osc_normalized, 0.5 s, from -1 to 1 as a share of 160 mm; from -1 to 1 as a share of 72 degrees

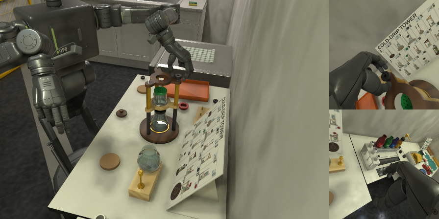R 479 -267 342, 0 0 -100, 94 -34 0, 69, tips 16 5 124, 21 90 125, 4 89 125, -10 40 66, -21 39 60. L 518 213 322, 0 0 -100, -91 -41 0, 34, tips 15 -23 124, 24 -73 125, 7 -72 125, -11 -40 66, -21 -39 59. Base. Camera 1048 -465 803, -52 60 -61, 73 68 4

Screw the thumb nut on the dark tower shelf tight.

[0.001, -0.005, -0.002, 0.000, 0.000, 0.000, -0.44, 0.000, 0.000, 0.000, 0.000, 0.000, 0.000, 0.000, 0.000, 0.000, 0.000, 0.000, 0.000, 0.000, 0.000, 0.000, -0.001, -0.007, 0.002, -0.001, 0.000, 0.730, 0.28, 0.000, 0.000, 0.000, 0.000, 0.000, 0.000, 0.000, 0.000, 0.000, 0.000, 0.000, 0.000, 0.000, 0.000, 0.000, 0.000, 0.000, 0.000]
